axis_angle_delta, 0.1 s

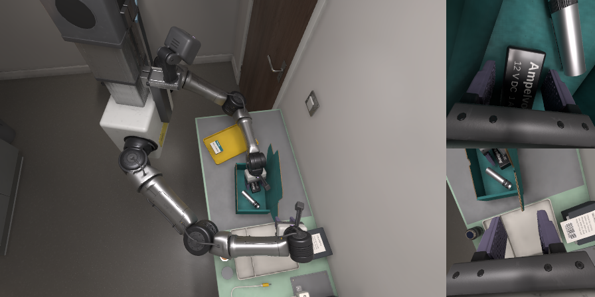R 636 -369 280, -6 52 -86, 99 13 1, 45. L 549 -154 24, 14 -33 -93, -92 -39 0, 67. Base. Camera 370 -533 1220, 0 42 -91, 99 13 6

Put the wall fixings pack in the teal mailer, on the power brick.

left position: 0.0 0.0 1.3; gripper: 7.2
base: 0.0 0.0 0.0
